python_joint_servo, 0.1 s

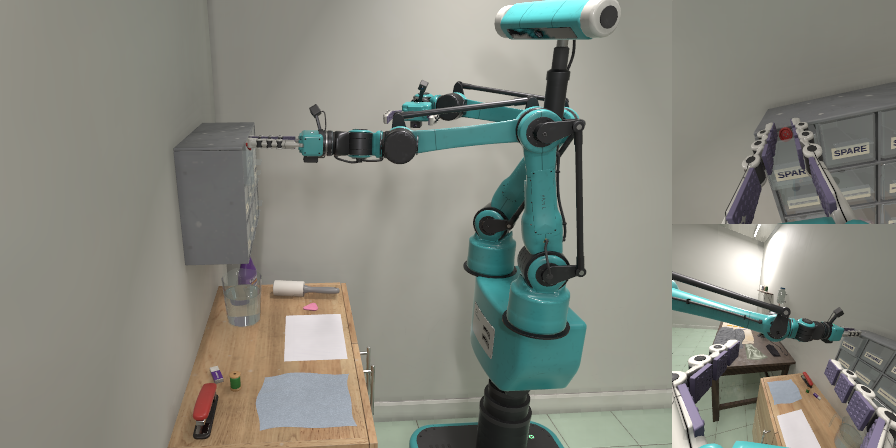R joints 38 -26 84 86 105 90, 343 -108 1401, 38 92 -7, 92 -38 -2, 116. L joints -11 9 98 79 -11 100, 757 87 1382, 100 0 3, 0 -100 0, 23. Torso joints 123. Camera 652 1391 1620, -7 -94 -33, -100 7 0
right.servo_j([0.658, -0.455, 1.470, 1.498, 1.834, 1.565])
right.gripper.move(0.116)
left.servo_j([-0.190, 0.157, 1.705, 1.382, -0.193, 1.753])
left.gripper.move(0.023)
torso.move(0.123)

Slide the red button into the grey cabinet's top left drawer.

left.servo_j([-0.194, 0.159, 1.706, 1.398, -0.203, 1.744])
left.gripper.move(0.033)
